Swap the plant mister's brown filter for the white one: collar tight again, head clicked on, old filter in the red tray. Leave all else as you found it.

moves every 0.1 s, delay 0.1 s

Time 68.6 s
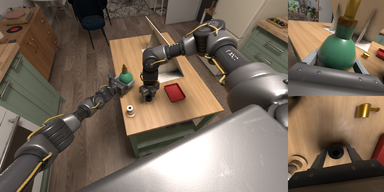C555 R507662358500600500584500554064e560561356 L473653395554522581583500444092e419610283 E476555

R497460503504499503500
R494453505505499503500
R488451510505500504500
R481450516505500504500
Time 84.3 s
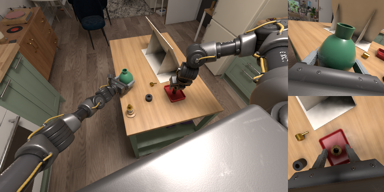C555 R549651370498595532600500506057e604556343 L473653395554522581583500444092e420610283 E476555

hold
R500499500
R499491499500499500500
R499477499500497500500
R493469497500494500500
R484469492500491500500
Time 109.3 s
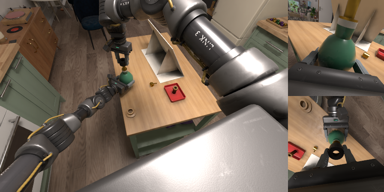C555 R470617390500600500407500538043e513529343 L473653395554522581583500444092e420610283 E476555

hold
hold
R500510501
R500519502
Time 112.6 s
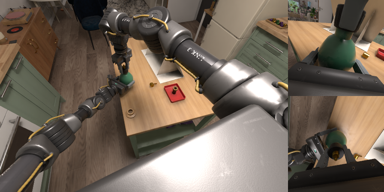C555 R470632390499600500578501563043e509549345 L473653395554522581583500444092e419610283 E476555

R500501500500557500500e501500500
R500501500500557500500e499500500 Le500500500
R500501500500556500500e500500499
R500501499500556500500e500501500
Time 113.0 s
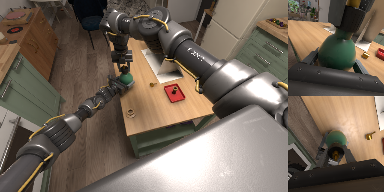C555 R470632391499600500599501488043e510549345 L473653395554522581583500444092e419610283 E476555

R499501499500557500500e499500500 Le500500500
R500501500500557500500e500500499
R500501500499557500500e498499500
R499501500499557500500e498499499
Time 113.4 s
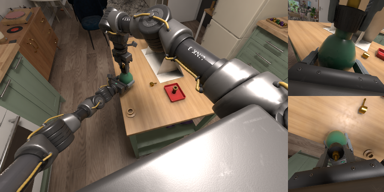C555 R470632391500600500561500421043e510549345 L473653395554522581583500444092e419610283 E476555

R499501499500557500500e499502499
R500501499500557501500e501503500
R500501500499556501500e500501500 Le500500500
R500501500499556501500e501500500
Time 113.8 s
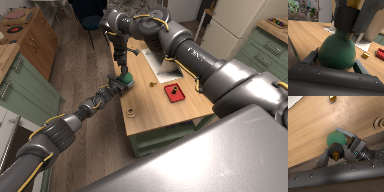C555 R470634390500600501486500401043e510551345 L473655394554522581583500444092e421610283 E476555

R499501500500557500500e499500501
R499501500499557501500e500501500
R499501500500557501500e500502500
R499501500500553501500e500502501
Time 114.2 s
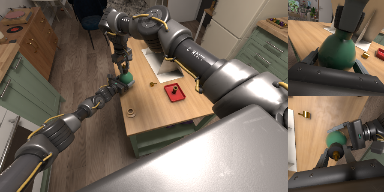C555 R470633390501600500419501441043e509550345 L473654395555522581583500444092e420610283 E476555

R499501500500534501500
R499501501500515501500
hold
hold
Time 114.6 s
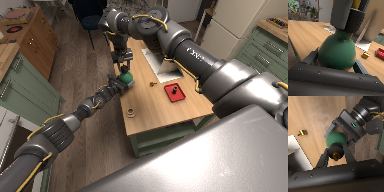C555 R470632390501600500405501469043e509550344 L473653395554522581583500444092e419610283 E476555

R499501501500496501514
R499501501500490501500
R499501501500472501500
R500499501500454500500e506486503
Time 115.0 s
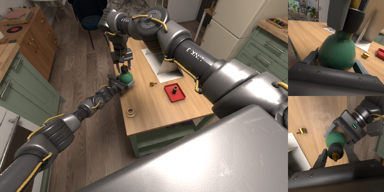C555 R470633390500600500412500453057e510549345 L473653395554522581583500444092e419610283 E476555

R501498500500444500500
R501498499500441500500e505490502
R500499500500441500500
R501500501500441500500e501499501
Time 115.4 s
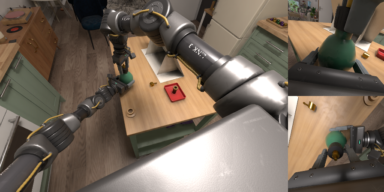C555 R470632390500600500473500404057e511545345 L473653395554522581583500444092e419610283 E476555

R501499500500441500500e501501500
R500499500500441500500
R500500500500442500500e499499498
R500500500500442500500e499501499
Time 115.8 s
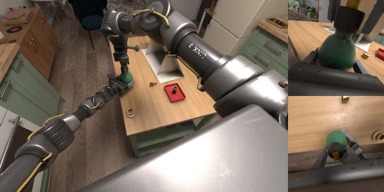C555 R470632390500600500553500415057e511544345 L473653395554522581583500444092e419610283 E476555

R500500500500441500500e500502501
R500500500500440500500e499501500
R500500499500441500500e500499500
R500500499500441500500e500499500
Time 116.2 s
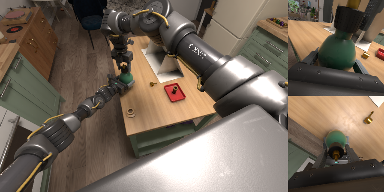C555 R470632390500600500598500482057e511544345 L473653395554522581583500444092e419610283 E476555

R500500500500442500500e499500500
R500500501500442500500e499501501
R500500500500441500500e499500500
R501500500500441500500e501499502
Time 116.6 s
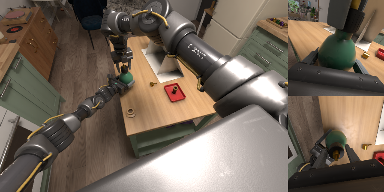C555 R470632390500600499580500559057e511544345 L473653395554522581583500444092e419610283 E476555

R500499500500441500500e500501501
R500500500500441500500e500502500 Le500500500
R499500500500440500500e499501501
R500499500500440500500e500500502
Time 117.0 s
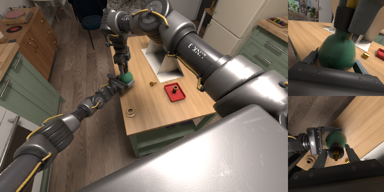C555 R470632390500600500510500599057e511544345 L473653395554522581583500444092e419610283 E476555

R501501499500441500500
R500500500500441500500e501493500
R500500500500442500500
R500499500500446500500
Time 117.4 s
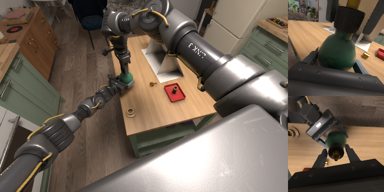C555 R470632390500600500433500575057e511542345 L473653395554522581583500444092e419610283 E476555

R501499500500465500500
R500500500500485500500
hold
hold
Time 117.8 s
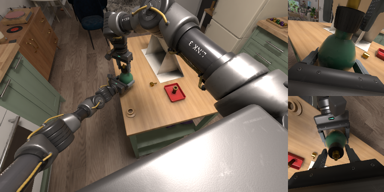C555 R470632390500600500413500550057e511540345 L473653395554522581583500444092e419610283 E476555

hold
R500499500500501500460
R500499500500500500460
R500500500500500500460
R500500499500500500460
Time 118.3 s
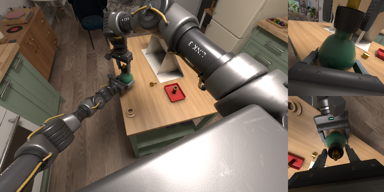C555 R470632390500600500413500550045e511540345 L473653395554522581583500444092e419610283 E476555

R500500500500500500490
R500500500500500500490
R500500500500512500490
R500501500500532500500
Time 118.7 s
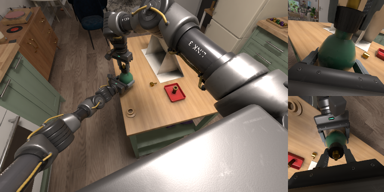C555 R470632390500600500416500555043e511540345 L473653395554522581583500444092e419610283 E476555

R500501500500548500500
R500501500500554500500
R500501500500556500500
R500501500500555500500
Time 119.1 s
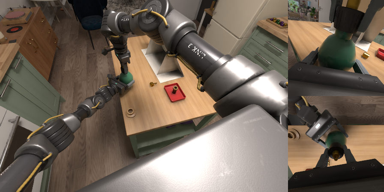C555 R470632390500600500472500596043e511545345 L473653395554522581583500444092e419610283 E476555

R500501500500555500500
R500501500500555500500
R500501500500556500500e498506500
R500501500500555500500
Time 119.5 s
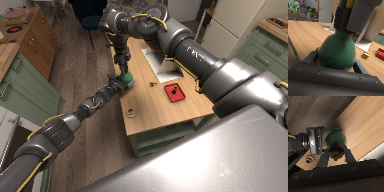C555 R470632390500600499548500588043e509549345 L473653395554522581583500444092e419610283 E476555

R500501500500555500500e501499501
R500501499500555500500
R500501499500555500500e502499501
R500501500500556500500e500500502
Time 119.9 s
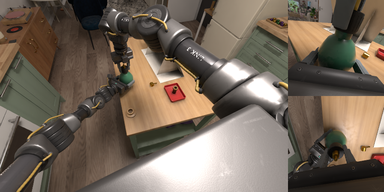C555 R470632390500600500596500530043e509549345 L473653395555522581583500444092e419610283 E476555

R499501500500555500500e500499500
R499501499500555500500e500501501
R499501499500556500500e501500500
R499501500500555500500e500500500
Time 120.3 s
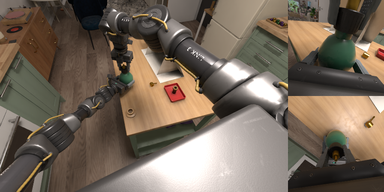C555 R470632390500600500589500454043e510549345 L473653395554522581583500444092e419610283 E476555

R499501500500555500500e499500500
R499501500500555500500e499501500
R499501500500556500500e499501500
R499501500500555500500e499500500
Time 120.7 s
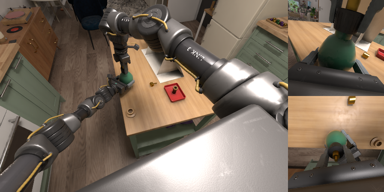C555 R470632390500600500531500405043e510549345 L473653395554522581583500444092e419610283 E476555

R499501500500555500500
R499501500500555500500e500500500
R499501500500555500500
R499501500500554500500e501499501
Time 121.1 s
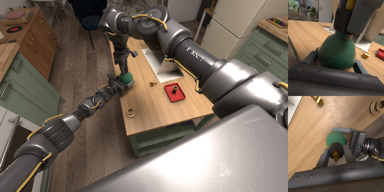C555 R470632390500600500456500410043e509549345 L473652395554522581583500444092e419609283 E476555

R499501500500555500500 Le503498500
R499501500500555500500e501498501
R500501500500544500500 Le504496500
R500501499500523500500
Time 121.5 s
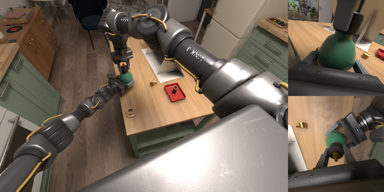C555 R470631391500600500408500462043e510547345 L473652395554522581583500444092e418609283 E476555

R500501500500507500500
hold
hold
R500501500500497500514
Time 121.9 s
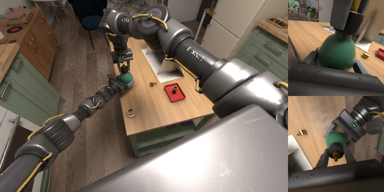C555 R470633390500600500405500468043e510549345 L473653395554522581583500444092e420610283 E476555

R500501500500491500500
R500500500500473500500
R500500500500454500500
R500499500500443500500
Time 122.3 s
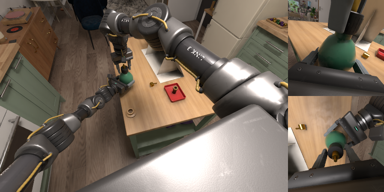C555 R470633390500600500422500437057e511547345 L473653395554522581583500444092e420610283 E476555

R501499500500441500500e502495500
R500499500500441500500
R500500500500441500500e501500502
R500500500500441500500e500500501
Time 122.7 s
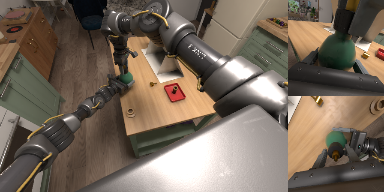C555 R470632390500600500493500400057e511545345 L473653395554522581583500444092e419610283 E476555

R501500500500441500500e500503499
R500499500500441500500
R500500499500441500500e500501500
R500500500500441500500e499502500
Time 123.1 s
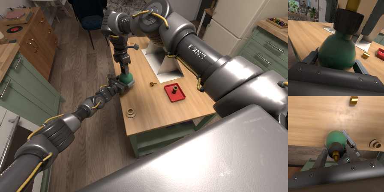C555 R470633390500600500569500428057e511545345 L473653395554522581583500444092e420610283 E476555

R501501500500441500500e500502499
R500499500500442500500e499500500
R500499500500442500500e500499501
R500500500500441500500e499499499
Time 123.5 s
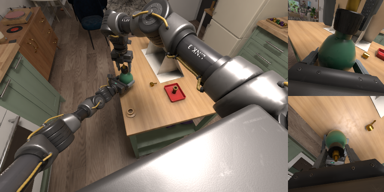C555 R470632390500600500600500502057e511545345 L473653395554522581583500444092e419610283 E476555

R500500500500441500500e500499501
R500500500500441500500e500500502
R500500500500441500500e500501502
R500499500500442500500e500500501
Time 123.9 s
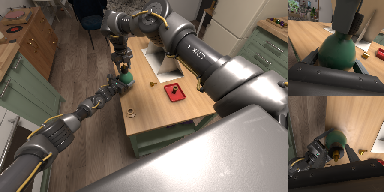C555 R470632390500600500567500575057e511545345 L473653395554522581583500444092e419610283 E476555

R500500500500441500500e500500501
R500500500500440500500e500499501
R500500500500440500500e500500501
R500500499500441500500e501500501
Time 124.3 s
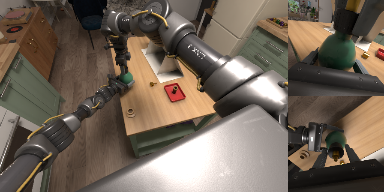C555 R470633390500600500489500599057e511545345 L473653395554522581583500444092e419610283 E476555

R500500500500441500500
R500500500500441500500
R501500500500445500500
R500500499500464500500
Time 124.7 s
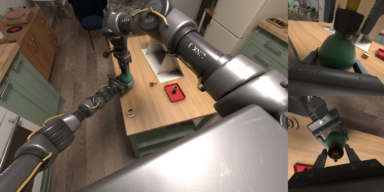C555 R470633390500600500421500561057e511541345 L473653395554522581583500444092e419610283 E476555

hold
R500499500500498500500
R500499501
hold
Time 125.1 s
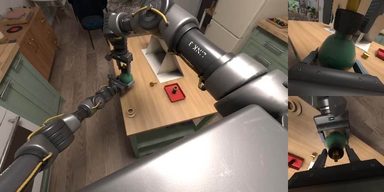C555 R470632390500600500413500550057e511540345 L473653395554522581583500444092e419610283 E476555

hold
R500500499500500500460
R500500499500500500460
R500500500500500500460
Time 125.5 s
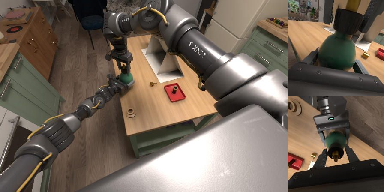C555 R470633390500600500413500550043e511540345 L473653395554522581583500444092e419610283 E476555

R500500501500500500460
R500500500500500500490
R500500500500500500490
R500500500500512500490
R500500501500532500500
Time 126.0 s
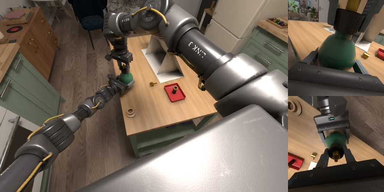C555 R470633390500600500414500551043e511541345 L473653395554522581583500444092e419610283 E476555

R500500501500548500500e498514501
R500500500500555500500
R500500500500555500500
R500500500500555500500
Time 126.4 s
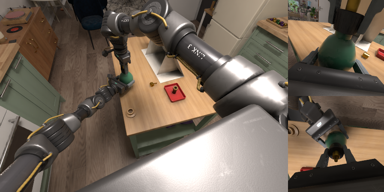C555 R470633390500600500464500593043e510546345 L473653395554522581583500444092e419610283 E476555

R500500500500555500500
R500500499500555500500e499505500
R500500499500555500500
R500500499500555500500e501500501
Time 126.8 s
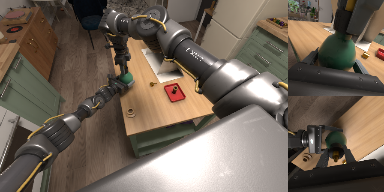C555 R470633390500600500539500592043e509549344 L473653395554522581583500444092e419610283 E476555

R500500499500555500500
R500500499500555500500e501499500
R500500499500556500500e501498501
R500500499500555500500e501498501
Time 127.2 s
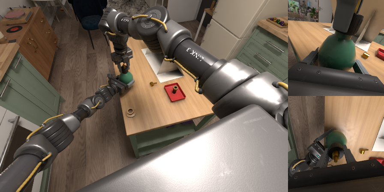C555 R470633390500600500592500538043e509549345 L473653394554521581583500444092e419610283 E476555

R500500499500555500500e500501500
R500500499500555500500e501500500
R499500499500556500500e500499500
R499500499500555500500e500498500
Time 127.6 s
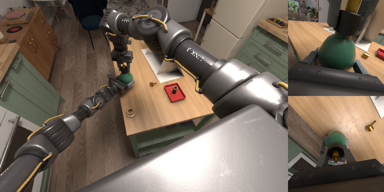C555 R470633390500600500593500462043e510549345 L473653394554521581583500444092e420610283 E476555

R499500499500554500500
R499500499500554500500e500500499
R499500499500555500500e500499500
R499500499500555500500e501498501
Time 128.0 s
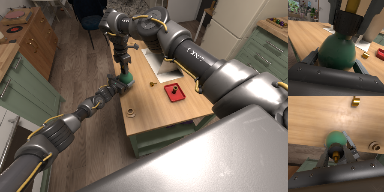C555 R470633390500600500541500409043e509549345 L473653395555521581583500444092e419610283 E476555

R499500499500556500500 Le500499501
R499500500500555500500e499501500
R499500500500556500500 Le503497500
R499500500500555501500e501500502
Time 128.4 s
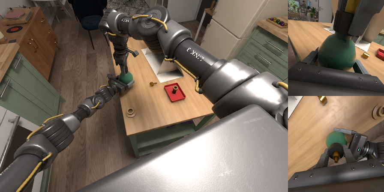C555 R470632390500600500464500407043e509549345 L473652395554522581583500444092e419609283 E476555

R499500500500555500500e500498501
R500500500500555500500 Le501500500
R500500500500544500500
R500500500500523500500
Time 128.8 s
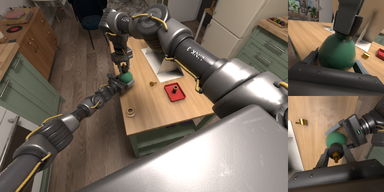C555 R470633390500600500410500457043e509550344 L473653395554522581583500444092e419609283 E476555

R500500500
hold
R500499500500500500500
hold
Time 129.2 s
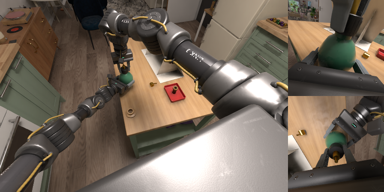C555 R470634390500600500405500468043e509551344 L473653395554522581583500444092e420610283 E476555

hold
R500499500500497500514
R500499500500491500500
R500499500500474500500
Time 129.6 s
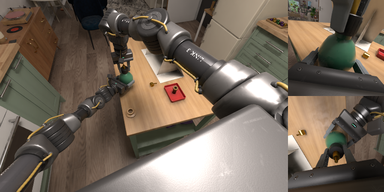C555 R470634390500600500406500466043e509551344 L473653395554522581583500444092e420610283 E476555

R500500500500457500500e505489503
R500500500500448500500
R501500500500446500500
R501500500500446500500e503494502
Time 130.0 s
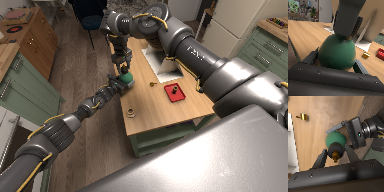C555 R470633390500600500441500419057e511546345 L473653395554522581583500444092e419610283 E476555

R501500500500445500500e501500499
R500500500500445500500
R500500500500445500500e500500501
R500500499500446500500
